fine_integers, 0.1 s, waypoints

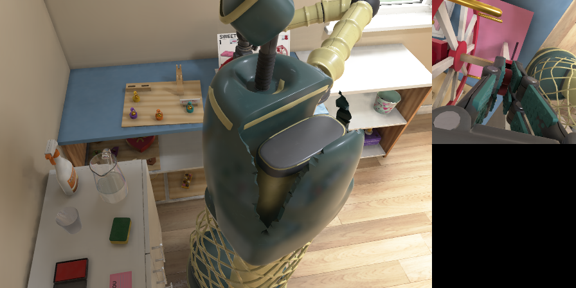R 554 -356 231, -1 0 -100, -98 18 1, 9. Base. Camera -452 505 1230, 53 -38 -76, -56 -83 3
55391,-35556,23118,20003,-24119,-82,930,0,0,0

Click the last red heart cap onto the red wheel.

55317,-35653,22968,20097,-24039,-41,0,-1,2,4
